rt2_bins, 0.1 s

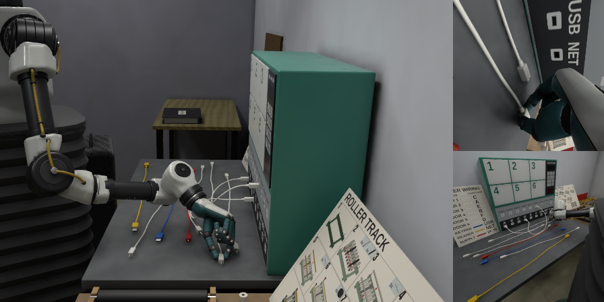R 341 -548 833, -29 -59 -75, 89 -45 1, 0, tips 14 38 124, 15 61 126, 6 44 68, -10 40 60, -21 40 54. Base. Camera -155 -1389 1386, 50 82 -28, 86 -51 2

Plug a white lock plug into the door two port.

0 127 130 140 129 128 131 255 128 129 128 128 127 128 128 128 128 128 128 127 128 128 128 128 128 128
